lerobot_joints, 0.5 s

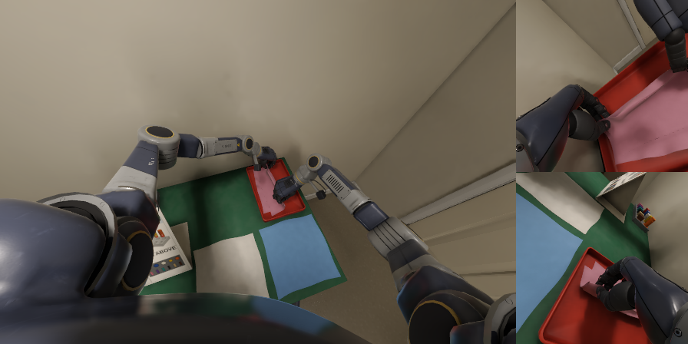R joints 20 44 -70 57 80 -77 -91, 444 -27 53, 0 0 -100, -45 89 0, 0, tips 17 51 120, 22 62 126, 4 58 125, -13 53 122, -28 55 109. L joints 20 69 -115 49 -63 25 131, 605 75 57, 7 5 -100, -52 85 0, 0, tips 16 -41 124, 22 -56 126, 4 -56 126, -12 -49 121, -28 -51 109. Torso joints 686. Base. Head 12 56. Camera 104 15 755, 54 12 -83, 21 -98 0
{"right_j1.pos": 19.8, "right_j2.pos": 44.2, "right_j3.pos": -70.5, "right_j4.pos": 56.6, "right_j5.pos": 79.8, "right_j6.pos": -76.7, "right_j7.pos": -91.4, "right_grip.pos": 0, "right_thumb_x.pos": 16.8, "right_thumb_y.pos": 50.6, "right_thumb_z.pos": 120.1, "right_index_x.pos": 22.0, "right_index_y.pos": 61.7, "right_index_z.pos": 126.3, "right_middle_x.pos": 4.2, "right_middle_y.pos": 57.7, "right_middle_z.pos": 125.3, "right_ring_x.pos": -13.0, "right_ring_y.pos": 53.2, "right_ring_z.pos": 122.1, "right_little_x.pos": -27.6, "right_little_y.pos": 54.7, "right_little_z.pos": 108.8, "left_j1.pos": 20.4, "left_j2.pos": 68.9, "left_j3.pos": -114.9, "left_j4.pos": 48.7, "left_j5.pos": -62.8, "left_j6.pos": 24.7, "left_j7.pos": 130.7, "left_grip.pos": 0, "left_thumb_x.pos": 15.9, "left_thumb_y.pos": -40.6, "left_thumb_z.pos": 124.1, "left_index_x.pos": 21.7, "left_index_y.pos": -56.2, "left_index_z.pos": 126.0, "left_middle_x.pos": 3.8, "left_middle_y.pos": -55.7, "left_middle_z.pos": 125.7, "left_ring_x.pos": -12.3, "left_ring_y.pos": -49.3, "left_ring_z.pos": 121.4, "left_little_x.pos": -28.1, "left_little_y.pos": -51.5, "left_little_z.pos": 109.2, "t1.pos": 686.3, "forward.pos": 0.0, "left.pos": 0.0, "turn_left.pos": 0.0, "pan.pos": 12.0, "tilt.pos": 56.0}

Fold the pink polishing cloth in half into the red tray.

{"right_j1.pos": 19.7, "right_j2.pos": 44.6, "right_j3.pos": -69.3, "right_j4.pos": 51.1, "right_j5.pos": 80.6, "right_j6.pos": -76.9, "right_j7.pos": -96.9, "right_grip.pos": 0, "right_thumb_x.pos": 17.0, "right_thumb_y.pos": 58.9, "right_thumb_z.pos": 116.1, "right_index_x.pos": 20.5, "right_index_y.pos": 46.8, "right_index_z.pos": 121.0, "right_middle_x.pos": 4.5, "right_middle_y.pos": 52.6, "right_middle_z.pos": 122.0, "right_ring_x.pos": -12.9, "right_ring_y.pos": 52.5, "right_ring_z.pos": 121.8, "right_little_x.pos": -27.6, "right_little_y.pos": 54.6, "right_little_z.pos": 108.8, "left_j1.pos": 14.4, "left_j2.pos": 65.6, "left_j3.pos": -111.1, "left_j4.pos": 40.2, "left_j5.pos": -61.0, "left_j6.pos": 25.9, "left_j7.pos": 126.8, "left_grip.pos": 0, "left_thumb_x.pos": 17.7, "left_thumb_y.pos": -60.4, "left_thumb_z.pos": 115.5, "left_index_x.pos": 20.3, "left_index_y.pos": -43.3, "left_index_z.pos": 121.1, "left_middle_x.pos": 4.7, "left_middle_y.pos": -49.5, "left_middle_z.pos": 122.3, "left_ring_x.pos": -12.3, "left_ring_y.pos": -49.2, "left_ring_z.pos": 121.4, "left_little_x.pos": -28.0, "left_little_y.pos": -51.4, "left_little_z.pos": 109.2, "t1.pos": 686.3, "forward.pos": -0.1, "left.pos": 0.2, "turn_left.pos": 0.0, "pan.pos": 12.0, "tilt.pos": 56.0}
